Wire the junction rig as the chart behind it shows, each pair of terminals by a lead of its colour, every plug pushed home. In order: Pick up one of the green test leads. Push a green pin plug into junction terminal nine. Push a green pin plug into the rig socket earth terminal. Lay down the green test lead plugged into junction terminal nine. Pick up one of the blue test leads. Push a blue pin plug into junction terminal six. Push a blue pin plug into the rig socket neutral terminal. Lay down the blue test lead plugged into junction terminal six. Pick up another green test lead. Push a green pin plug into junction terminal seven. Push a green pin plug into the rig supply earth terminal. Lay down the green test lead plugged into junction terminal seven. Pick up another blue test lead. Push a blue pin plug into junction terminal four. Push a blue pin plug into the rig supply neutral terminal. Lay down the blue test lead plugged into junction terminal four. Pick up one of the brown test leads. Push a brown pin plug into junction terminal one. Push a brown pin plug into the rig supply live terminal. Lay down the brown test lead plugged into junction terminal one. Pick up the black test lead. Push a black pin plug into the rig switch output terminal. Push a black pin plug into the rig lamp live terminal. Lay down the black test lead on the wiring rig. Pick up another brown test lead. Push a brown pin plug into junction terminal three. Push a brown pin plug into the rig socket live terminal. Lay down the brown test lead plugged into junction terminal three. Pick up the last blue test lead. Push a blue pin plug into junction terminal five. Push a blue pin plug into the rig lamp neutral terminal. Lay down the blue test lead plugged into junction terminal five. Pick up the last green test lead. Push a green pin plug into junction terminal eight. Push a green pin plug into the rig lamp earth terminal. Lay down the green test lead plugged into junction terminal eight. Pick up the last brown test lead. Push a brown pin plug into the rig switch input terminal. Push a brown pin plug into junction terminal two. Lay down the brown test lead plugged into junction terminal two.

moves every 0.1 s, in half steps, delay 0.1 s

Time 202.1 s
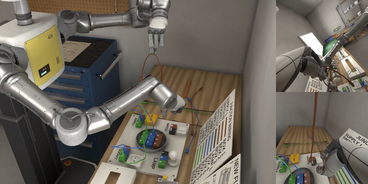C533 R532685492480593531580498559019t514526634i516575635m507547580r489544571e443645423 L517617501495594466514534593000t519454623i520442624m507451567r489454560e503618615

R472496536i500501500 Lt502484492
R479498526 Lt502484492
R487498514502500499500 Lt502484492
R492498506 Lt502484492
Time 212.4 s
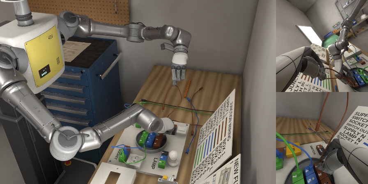C533 R526722499486593534590497544001t516538634i517562636m507548573r489545565e434666428 L542663512495594466514534593000t519454623i520442624m507451567r489454560e498642619

Rr500500501 Lt502484492
Lt502484492
Lt502484492
Rt500503499i500498499 Lt502484492
Rt500501500i500501500 Lt502484492
R498488496t500499500 Lt502484492
R502480488 Lt502484492
R505462481500502500500t500499500i500501500 L496498495t502484492
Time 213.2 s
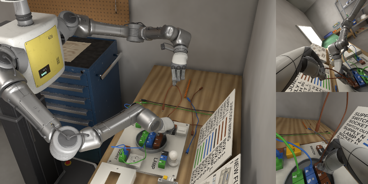C533 R527720499486593534590497544002t516536635i517563636m507547574r489545565e434665427 L542663512495594466514534593000t519454623i520442624m507451567r489454560e498642619

R507442471500504500500t500498500i500503500m500500501r500500501 L495498489t502484492
R506424463498506501500t499495500i499506500m500500502r500499503 L490498476t502484492
R502416460499508503500t499493500i499508500m500499503r500499504 L485498459t502484492
R497418451499512503500t499495500m500499503r500499504 L479498441t502484492
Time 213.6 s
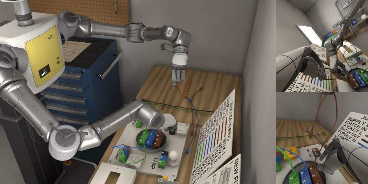C533 R528708493487593534591498541007t516533635i517567636m507547576r489544567e434658421 L541663509494594466514534593000t519454623i520442624m507451567r489454560e498642616

R489430439499512503500m500500502 L478496427t502484492
R485446430499512503500m500500502 L475498421t502484492
R482462432499512503500m499501502r500500501 L475498421t502484492
R483474444499510503500 L477498431t502484492e511498450
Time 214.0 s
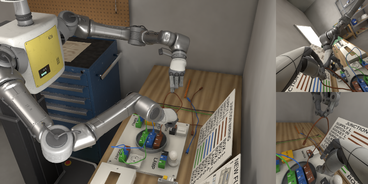C533 R527695480489593534595499533013t515529635i516572636m507546579r489543571e429653412 L537663494494594467514534593000t519454623i520442624m507451567r489454560e501643605

R486486462e487484479 L481496445t502484492
R493492479500502500500 L486498462t502484492
L490498476t502484492
L493500488t502484492
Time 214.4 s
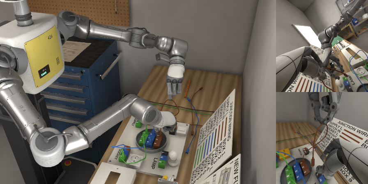C533 R525692473490593535596500529014t515529635i517572636m506547580r489543571e426651408 L534663483494594467514534593000t519454623i520442624m507451567r489454560e502642598

Lt502484492
Lt502484492
Lt502484492
Lt502484492
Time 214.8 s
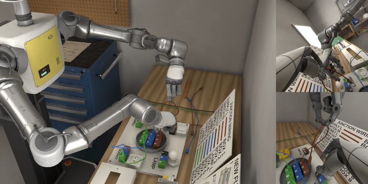C533 R525692473489593535596500529014t515529635i517572636m506547580r489543571e426651408 L534663482495594466514534593000t519454623i520442624m507451567r489454560e502642598

Lt502484492
Lt502484492
R499500503 L499498503t502484492
Lt502484492
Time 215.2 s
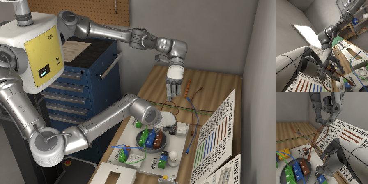C533 R525692473489593535596500529014t515529635i517572636m506547580r489543571e426651408 L534663482495594466514534593000t519454623i520442624m507451567r489454560e502642598

Lt502484492
L496498502t502484492
Lt502484492
Lt502484492
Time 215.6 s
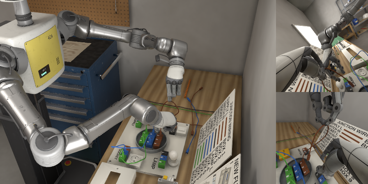C533 R525693473489593535596500529014t515529635i517572636m506547580r489543571e427651408 L534663483495594466514534593000t519454623i520442624m507451567r489454560e502642598

Lt502484492
Lt502484492
Lt502484492
R497498503 Lt502484492
